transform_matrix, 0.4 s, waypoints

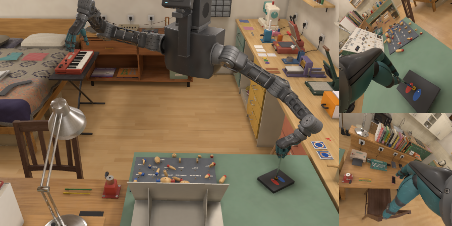R 477 -433 609, 0 0 -100, 100 0 0, 96, tips 15 -12 123, 21 106 124, 4 106 125, -13 107 122. L 272 658 174, 3 0 -100, -56 83 -1, 0, tips 15 -37 124, 16 -55 126, 6 -44 66, -10 -41 59. Base. Camera 1622 820 1186, -73 -44 -52, -52 86 0
right matrix: 0.000 1.000 -0.001 0.477 1.000 0.000 0.001 -0.433 0.001 -0.001 -1.000 0.609; gripper: 0.096; thumb: 0.015 -0.012 0.123; index: 0.021 0.106 0.124; middle: 0.004 0.106 0.125; ring: -0.013 0.107 0.122
left matrix: -0.825 -0.565 0.026 0.272 -0.565 0.825 0.001 0.658 -0.022 -0.014 -1.000 0.174; gripper: 0.000; thumb: 0.015 -0.037 0.124; index: 0.016 -0.055 0.126; middle: 0.006 -0.044 0.066; ring: -0.010 -0.041 0.059
base: 0.000 0.000 0.000

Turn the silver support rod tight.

right matrix: 0.000 1.000 -0.001 0.477 1.000 0.000 0.001 -0.434 0.001 -0.001 -1.000 0.609
left matrix: -0.947 0.319 0.021 0.272 0.319 0.948 0.000 0.658 -0.020 0.007 -1.000 0.176; thumb: 0.015 -0.043 0.122; index: 0.017 -0.047 0.123; middle: 0.006 -0.045 0.065; ring: -0.011 -0.042 0.058
